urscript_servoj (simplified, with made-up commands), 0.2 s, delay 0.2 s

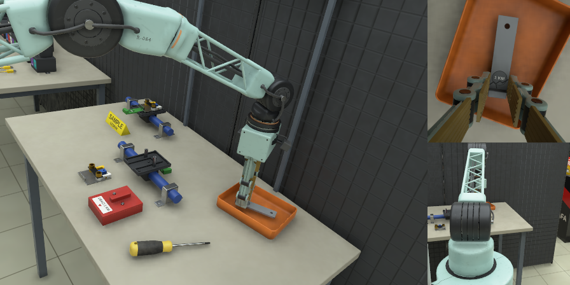R joints 35 70 44 0 67 49, 910 -615 39, 0 0 -100, -100 -10 0, 29. Torso joints 157. Base. Camera 87 -854 651, 81 36 -47, 48 -86 16
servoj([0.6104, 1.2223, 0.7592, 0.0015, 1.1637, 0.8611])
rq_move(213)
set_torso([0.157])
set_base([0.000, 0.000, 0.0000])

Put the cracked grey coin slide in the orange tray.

servoj([0.6104, 1.2299, 0.7617, 0.0019, 1.1515, 0.8608])
rq_move(191)
